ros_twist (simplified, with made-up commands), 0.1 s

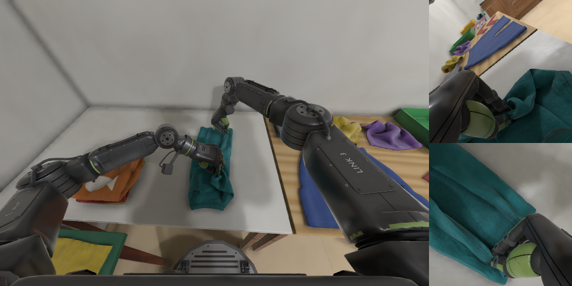R 606 -48 805, -5 -38 -92, 13 91 -39, 0, tips 15 40 125, 22 51 126, 5 50 126, -12 47 122, -28 49 109. L 384 -6 818, -2 -25 -97, 7 96 -25, 0, tips 15 -38 125, 21 -51 126, 2 -47 125, -12 -47 122, -27 -49 109. Base. Camera 102 1 1297, 66 0 -75, 0 -100 0

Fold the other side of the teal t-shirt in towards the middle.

right_twist: {linear: {x: 0.000, y: 0.000, z: 0.000}, angular: {x: 0.00, y: 0.00, z: 0.00}}
right_gripper: {position: 0.000}
right_thumb: {thumb_x: 0.000, thumb_y: 0.000, thumb_z: 0.000}
right_index: {index_x: 0.000, index_y: 0.000, index_z: 0.000}
right_middle: {middle_x: 0.000, middle_y: 0.000, middle_z: 0.000}
right_ring: {ring_x: 0.000, ring_y: 0.000, ring_z: 0.000}
right_little: {little_x: 0.000, little_y: 0.000, little_z: 0.000}
left_twist: {linear: {x: 0.000, y: 0.000, z: 0.000}, angular: {x: 0.00, y: 0.00, z: 0.00}}
left_gripper: {position: 0.000}
left_thumb: {thumb_x: 0.000, thumb_y: 0.000, thumb_z: 0.000}
left_index: {index_x: 0.000, index_y: 0.000, index_z: 0.000}
left_middle: {middle_x: 0.000, middle_y: 0.000, middle_z: 0.000}
left_ring: {ring_x: 0.000, ring_y: 0.000, ring_z: 0.000}
left_little: {little_x: 0.000, little_y: 0.000, little_z: 0.000}
cmd_vel: {linear: {x: 0.000, y: 0.000}, angular: {z: 0.00}}
